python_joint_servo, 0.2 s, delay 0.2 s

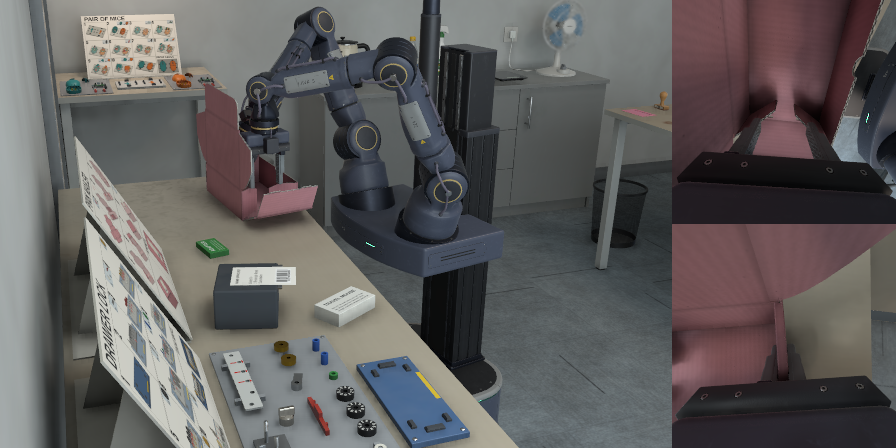R joints 3 12 19 118 -58 38 53, 471 -191 38, 50 -6 -86, -1 -100 6, 9. L joints -25 34 12 83 -24 77 -46, 454 12 84, 1 1 -100, -100 -1 -1, 64. Torso joints 354. Base. Camera 1227 1650 659, -48 -80 -35, -86 51 1
right.servo_j([0.050, 0.217, 0.326, 2.068, -1.018, 0.666, 0.919])
right.gripper.move(0.009)
left.servo_j([-0.442, 0.592, 0.206, 1.445, -0.419, 1.343, -0.798])
left.gripper.move(0.064)
torso.move(0.354)
base.move(0.000, 0.000, 0.000)

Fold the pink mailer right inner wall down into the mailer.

right.servo_j([0.024, 0.258, 0.297, 2.091, -1.128, 0.652, 1.025])
right.gripper.move(0.007)
left.servo_j([-0.437, 0.602, 0.206, 1.452, -0.415, 1.331, -0.799])
